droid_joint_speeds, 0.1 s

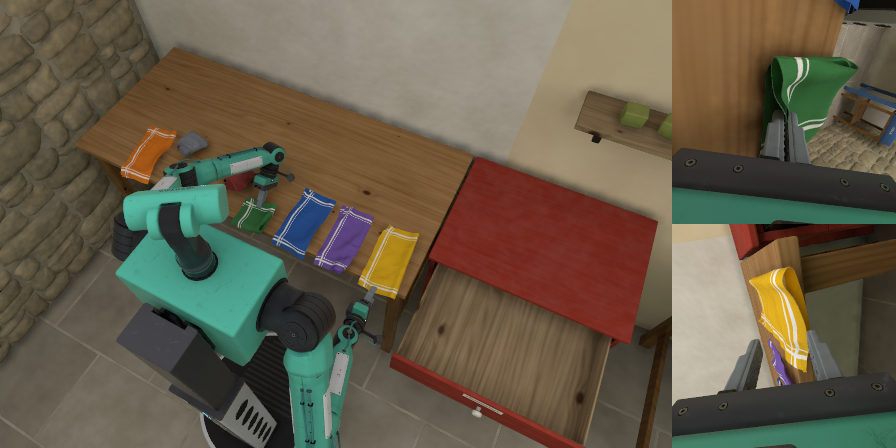R joints -37 17 -9 115 -67 -15 170, 393 -274 827, 95 0 -31, -31 0 -95, 49. L joints 53 27 -72 53 82 -108 -64, 543 274 818, -68 0 -74, -74 1 68, 2. Torso joints 765. Base. Camera -223 -524 2385, 45 27 -85, 47 -88 -4

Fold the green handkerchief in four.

[0.00, 0.00, 0.00, 0.00, 0.00, 0.00, 0.00, 0.55, 0.00, 0.00, 0.00, 0.00, 0.00, 0.00, 0.00, 1.00, 0.000, 0.000, 0.000, 0.00]
